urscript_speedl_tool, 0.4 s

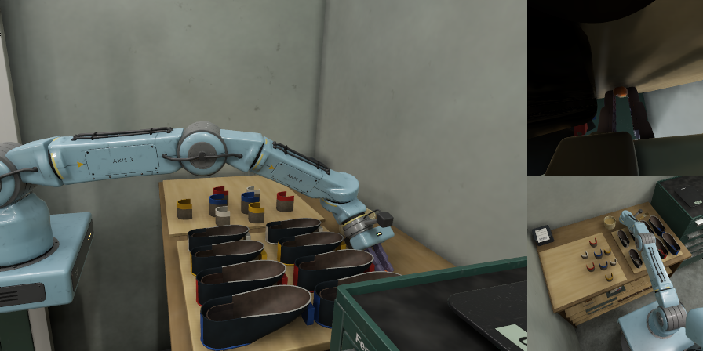R 265 401 682, 42 71 -57, 79 1 61, 16. Camera 416, 1 28 96, 100 -3 0

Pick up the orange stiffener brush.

speedl(in_tool([-0.019, -0.002, -0.021, 0.00, 0.00, 0.00]), a=5)
rq_move(255)
